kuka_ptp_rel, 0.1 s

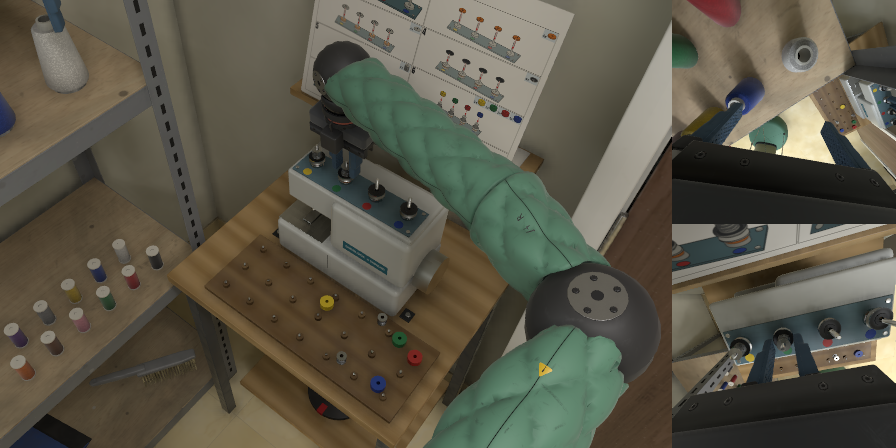R joints 106 50 -110 80 96 -82 69, 916 -457 958, 6 -6 -100, -66 -75 0, 27. L joints 120 14 -104 65 -62 97 -131, 902 -9 1260, 0 0 -100, 0 -100 0, 110. Torso joints 584. Camera 178 -373 1715, 63 -6 -78, -7 -100 2

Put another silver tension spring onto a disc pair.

R: PTP_REL {A1 0.43, A2 0.76, A3 0.16, A4 2.19, A5 -0.26, A6 -0.34, A7 1.44}
